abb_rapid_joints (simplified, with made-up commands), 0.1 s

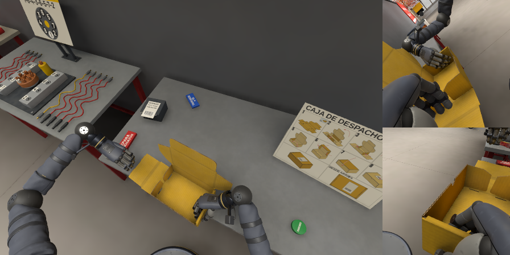R joints 41 21 -45 86 94 -92 -35, 409 -27 832, -51 7 -86, -3 99 11, 6, tips 15 37 124, 21 58 125, 4 57 124, -12 58 121, -27 58 109. L joints 34 68 -26 87 123 -93 -82, 440 360 931, -1 -25 -97, 8 96 -25, 35, tips 15 -22 124, 21 -71 125, 4 -72 125, -13 -72 121, -27 -74 109. Torso joints 653. Base. Camera 315 -111 1702, 46 31 -83, 45 -89 -8
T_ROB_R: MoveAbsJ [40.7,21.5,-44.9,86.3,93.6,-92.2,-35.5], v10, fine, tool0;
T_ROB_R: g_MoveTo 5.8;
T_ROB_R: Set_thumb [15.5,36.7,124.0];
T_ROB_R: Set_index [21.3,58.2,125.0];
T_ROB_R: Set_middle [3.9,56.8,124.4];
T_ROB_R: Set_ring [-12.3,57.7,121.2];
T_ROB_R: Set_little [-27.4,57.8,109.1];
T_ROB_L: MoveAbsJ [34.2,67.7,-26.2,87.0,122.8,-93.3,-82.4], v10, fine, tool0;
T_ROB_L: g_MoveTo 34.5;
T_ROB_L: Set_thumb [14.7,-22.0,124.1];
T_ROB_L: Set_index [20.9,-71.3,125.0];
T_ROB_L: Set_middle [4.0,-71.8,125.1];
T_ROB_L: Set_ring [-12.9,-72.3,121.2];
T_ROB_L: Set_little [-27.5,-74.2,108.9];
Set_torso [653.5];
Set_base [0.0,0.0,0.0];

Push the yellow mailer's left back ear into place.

T_ROB_R: MoveAbsJ [40.2,21.3,-44.8,84.5,94.6,-92.7,-35.5], v80, fine, tool0;
T_ROB_R: g_MoveTo 0.0;
T_ROB_R: Set_thumb [17.2,45.8,121.0];
T_ROB_R: Set_index [21.0,53.5,123.5];
T_ROB_R: Set_middle [4.0,56.8,124.5];
T_ROB_R: Set_ring [-12.1,57.2,121.0];
T_ROB_R: Set_little [-27.0,57.7,109.0];
T_ROB_L: MoveAbsJ [34.3,69.9,-26.7,82.2,125.4,-96.7,-86.7], v300, fine, tool0;
T_ROB_L: g_MoveTo 34.7;
T_ROB_L: Set_thumb [14.9,-22.6,124.0];
T_ROB_L: Set_index [20.8,-71.4,125.0];
T_ROB_L: Set_middle [4.0,-71.1,125.1];
T_ROB_L: Set_ring [-12.9,-71.6,121.2];
T_ROB_L: Set_little [-27.6,-74.8,108.7];
